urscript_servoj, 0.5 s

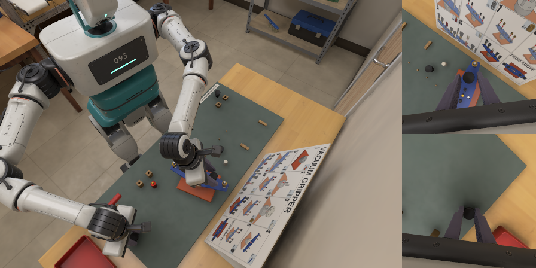R joints 87 46 -95 78 -91 83 -8, 542 -307 33, 0 0 -100, 64 -77 0, 26. L joints 100 -12 -103 45 -94 94 -70, 590 4 138, 22 31 -93, 82 -58 0, 40. Torso joints 337. Base. Camera 774 -196 863, -39 33 -86, 67 74 -2
servoj([1.5244, 0.7998, -1.6589, 1.3631, -1.5796, 1.4446, -0.1312]) # right
rq_move(203) # right
servoj([1.7439, -0.2073, -1.7947, 0.7777, -1.6330, 1.6457, -1.2303]) # left
rq_move(175) # left
set_torso([0.337])
set_base([0.000, 0.000, 0.0000])

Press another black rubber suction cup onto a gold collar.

servoj([1.5610, 0.8010, -1.6435, 1.3857, -1.5655, 1.4905, -0.1119]) # right
rq_move(254) # right
servoj([1.7803, -0.1890, -1.7741, 0.7944, -1.6128, 1.6761, -1.2413]) # left
set_base([0.000, 0.000, -0.0003])
